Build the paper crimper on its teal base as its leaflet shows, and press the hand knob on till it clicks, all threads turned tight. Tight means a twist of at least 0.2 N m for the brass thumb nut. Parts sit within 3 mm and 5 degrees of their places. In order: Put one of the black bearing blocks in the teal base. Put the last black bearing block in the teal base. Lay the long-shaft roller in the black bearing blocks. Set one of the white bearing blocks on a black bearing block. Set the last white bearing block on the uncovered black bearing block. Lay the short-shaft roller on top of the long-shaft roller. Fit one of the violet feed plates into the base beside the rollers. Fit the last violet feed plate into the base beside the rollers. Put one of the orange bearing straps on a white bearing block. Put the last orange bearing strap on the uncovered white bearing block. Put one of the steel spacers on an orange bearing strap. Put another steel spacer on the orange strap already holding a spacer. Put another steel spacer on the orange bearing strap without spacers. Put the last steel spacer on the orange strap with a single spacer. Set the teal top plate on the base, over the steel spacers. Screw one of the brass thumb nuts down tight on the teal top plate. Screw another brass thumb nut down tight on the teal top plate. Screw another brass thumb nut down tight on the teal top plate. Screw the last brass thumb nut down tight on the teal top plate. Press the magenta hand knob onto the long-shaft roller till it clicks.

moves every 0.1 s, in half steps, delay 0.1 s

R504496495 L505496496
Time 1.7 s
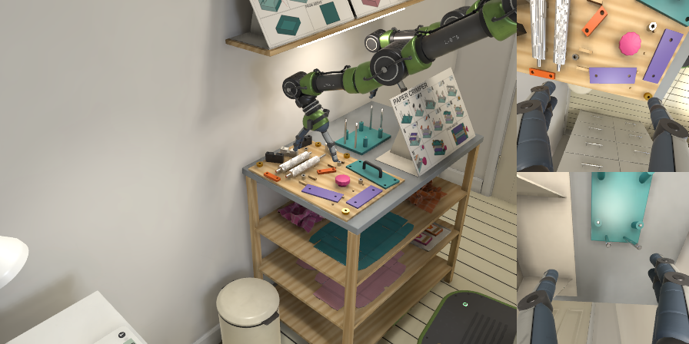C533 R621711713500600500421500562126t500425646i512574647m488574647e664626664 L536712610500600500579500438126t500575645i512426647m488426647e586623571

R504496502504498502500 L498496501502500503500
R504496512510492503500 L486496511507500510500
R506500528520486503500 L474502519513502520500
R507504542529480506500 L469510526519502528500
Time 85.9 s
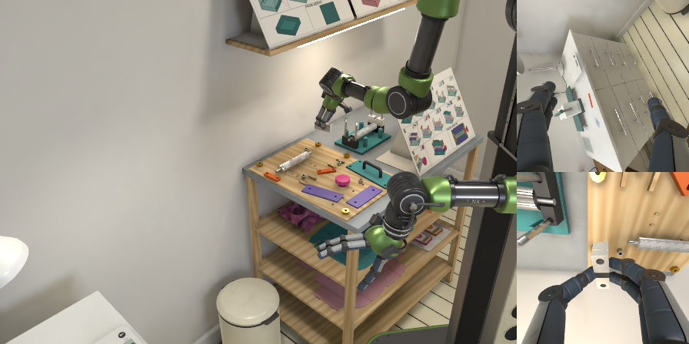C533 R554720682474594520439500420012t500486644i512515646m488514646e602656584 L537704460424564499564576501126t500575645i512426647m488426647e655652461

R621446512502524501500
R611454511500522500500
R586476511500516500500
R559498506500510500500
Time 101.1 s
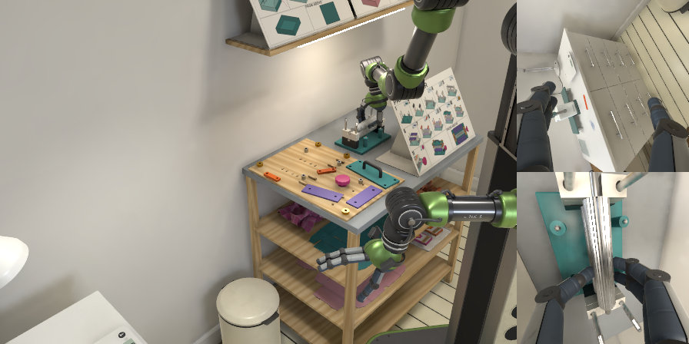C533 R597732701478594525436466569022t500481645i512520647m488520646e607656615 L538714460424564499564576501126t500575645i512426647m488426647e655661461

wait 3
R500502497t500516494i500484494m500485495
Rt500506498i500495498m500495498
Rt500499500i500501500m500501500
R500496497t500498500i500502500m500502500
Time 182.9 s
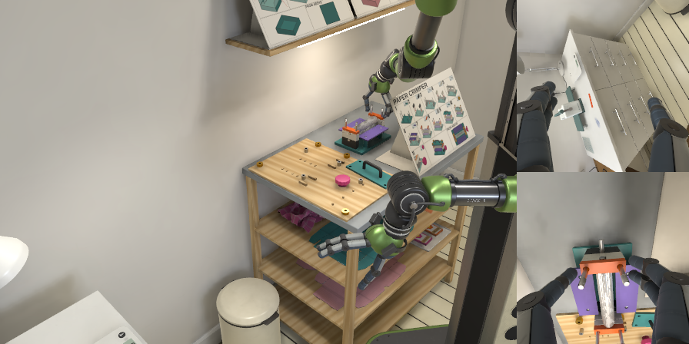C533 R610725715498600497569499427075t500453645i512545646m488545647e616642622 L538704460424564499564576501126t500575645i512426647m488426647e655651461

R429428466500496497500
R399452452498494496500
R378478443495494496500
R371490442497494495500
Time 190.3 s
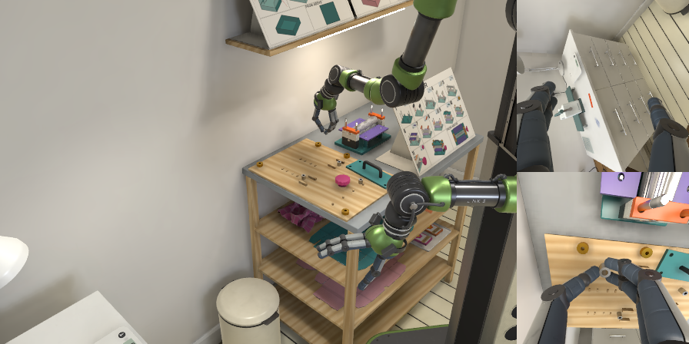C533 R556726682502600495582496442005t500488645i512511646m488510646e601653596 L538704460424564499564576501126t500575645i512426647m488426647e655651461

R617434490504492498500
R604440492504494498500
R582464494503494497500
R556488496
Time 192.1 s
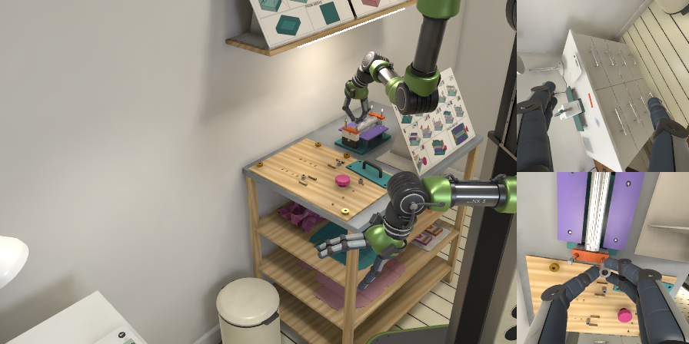C533 R583717681504600499585496447005t500488645i512511646m488510646e608656587 L538704460424564499564576501126t500575645i512426647m488426647e655651461

R501500498
hold
hold
R501514498
R501528498
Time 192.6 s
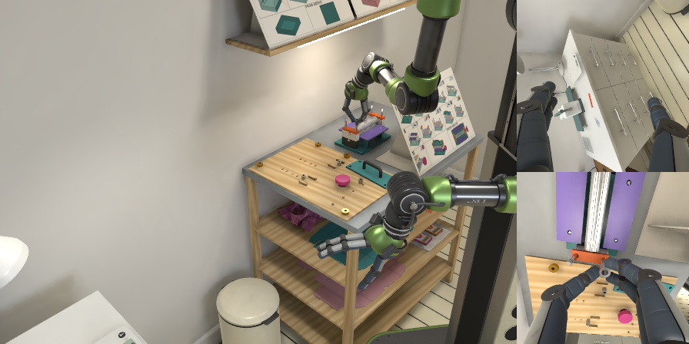C533 R583718681504600499585496447005t500488645i512511646m488510646e608656587 L538704460424564499564576501126t500575645i512426647m488426647e655651461

R501536498503500500500i500495498
R501536498
R500530497
R500522497
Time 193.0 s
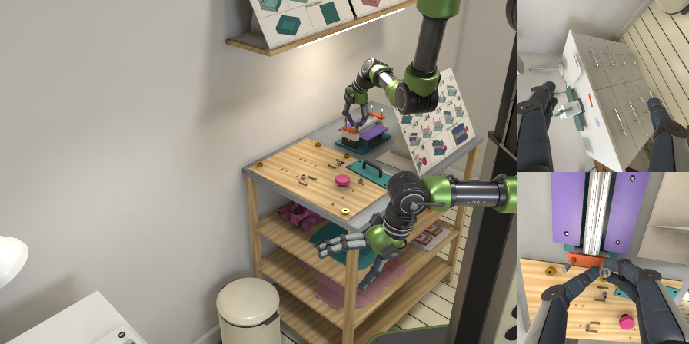C533 R583723681504600500585497447005t500488645i512510646m488510646e608656587 L538704460424564499564576501126t500575645i512426647m488426647e655651461

R501512498
hold
R500500500
hold
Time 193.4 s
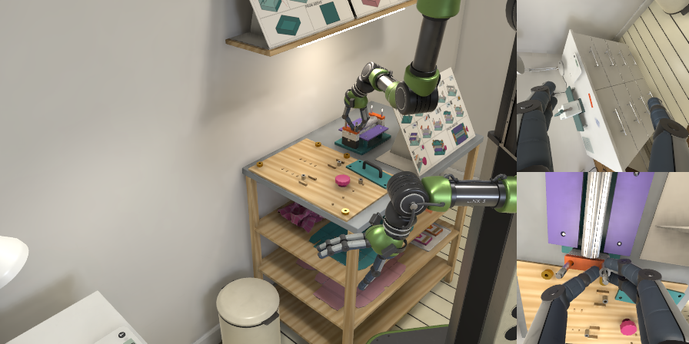C533 R583726681504600500585497447005t500488645i512510646m488510646e608656587 L538704460424564499564576501126t500575645i512426647m488426647e655651461

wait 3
R500500500
hold
hold
Rt500503499i500497499m500497499
R500502500t500501500i500499500m500499500
Rt500499500i500501500m500501500
R501496498t500498500i500502500m500502500
R501478498t500496500i500503500m500503500
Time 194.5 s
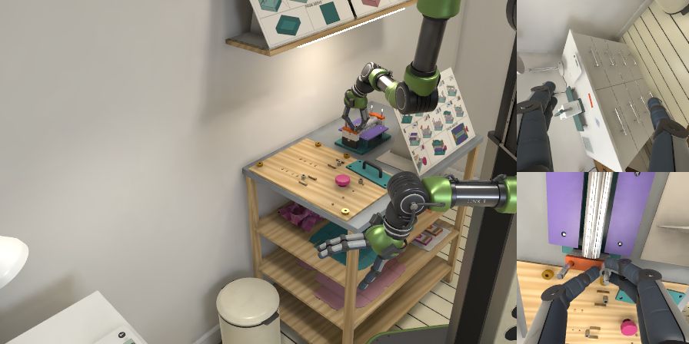C533 R582726681504600500585497447006t500488645i512511646m488511647e608656587 L538704460424564499564576501126t500575645i512426647m488426647e655651461

R501458496t500495500i500504500m500504500
R499440486500490500500t500493500i500508500m500508500
R498438472499480502500t500494501
R497454455499468502500
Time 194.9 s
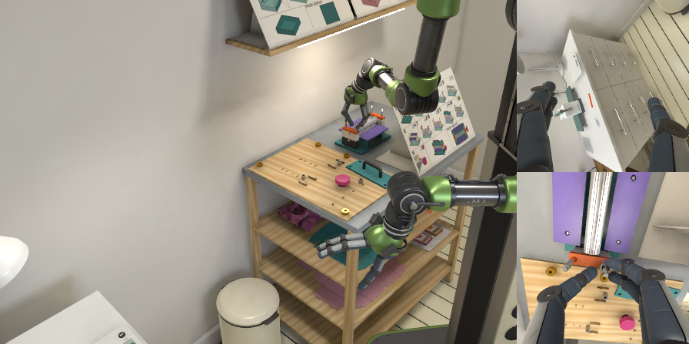C533 R582721681504600501585497448016t500483645i512516646m488516646e608656586 L538704460424564499564576501126t500575645i512426647m488426647e655651461

R496476441499460502500
R495496432500454500500t500499500
R492508427498454499500
R493514425499452502500
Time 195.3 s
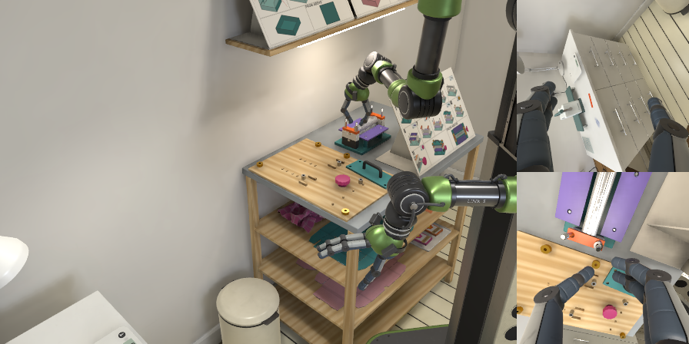C533 R581716672503600501594497467025t500479646i512520646m488521647e609657580 L538704460424564499564576501126t500575645i512426647m488426647e655651461

R493516425499452502500
R494516424499452502500
R496516425499454502500
R497518424497454500500
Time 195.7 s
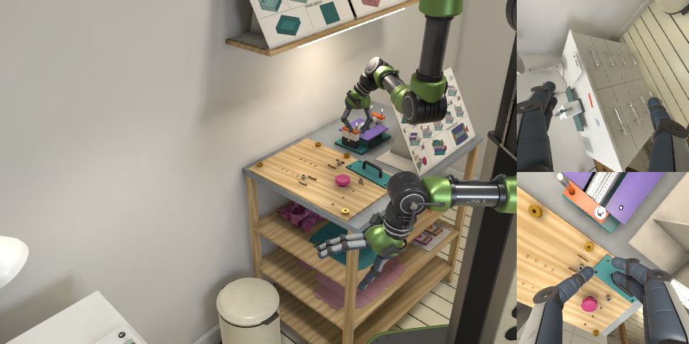C533 R580718660503600502600497494025t500478645i512521646m488521647e610657573 L538704460424564499564576501126t500575645i512426647m488426647e655651461

R497518424497454500500
R496516425499452502500
R496518425497452503500
R497518426497452503500
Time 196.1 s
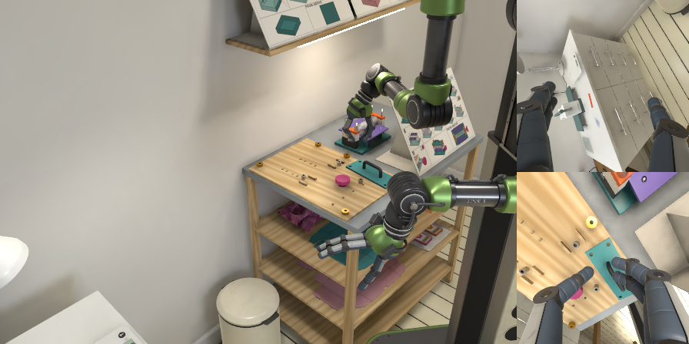C533 R579721649502600502598497518025t500478645i512521646m488521647e612657566 L538704460424564499564576501126t500575645i512426647m488426647e655651461

R496518428497454500500
R496518428497454500500
R495520429499454502500
R496524431499454502500
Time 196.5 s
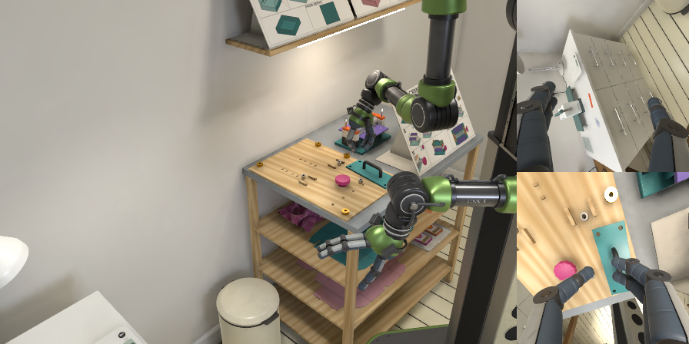C533 R578724635501600501588499547025t500478645i512521646m488521647e613657560 L538704460424564499564576501126t500575645i512426647m488426647e655651461

R495526432499454502500
R495532438497456500500
R494538445497460500500
R497542458497470500500
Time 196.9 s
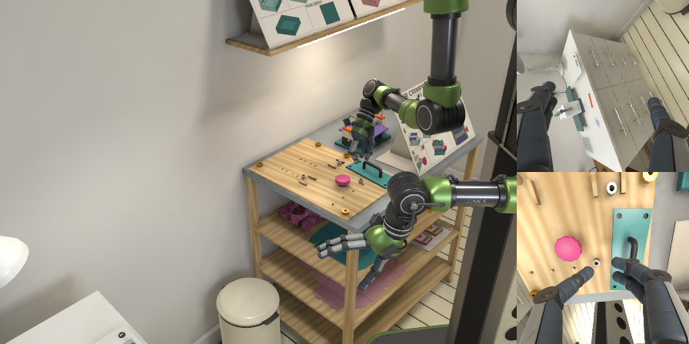C533 R577729624500600501573499569025t500478645i512521646m488521647e616656555 L538704460424564499564576501126t500575645i512426647m488426647e655651461

R498542472497480500500
R500530484
R500516494500494500500
hold
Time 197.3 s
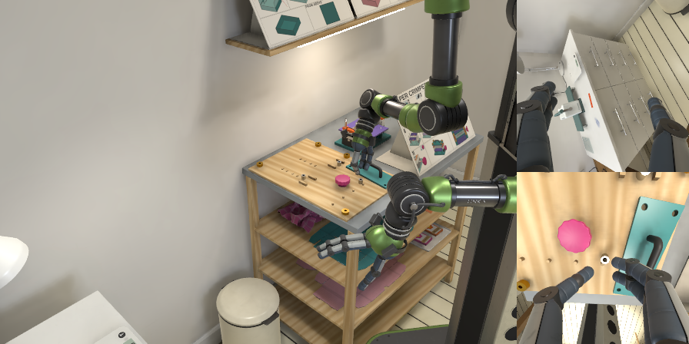C533 R577735618500600500562500578025t500478645i512521646m488521647e617656555 L538704460424564499564576501126t500575645i512426647m488426647e655651461

hold
hold
R503514500
R504528501
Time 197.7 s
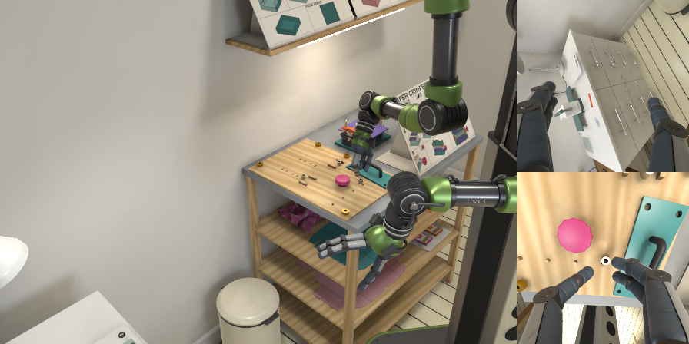C533 R577736618500600500561500579025t500478645i512521646m488521647e617656555 L538704460424564499564576501126t500575645i512426647m488426647e655651461

R504540501
R502542501
R502540501
R502534501
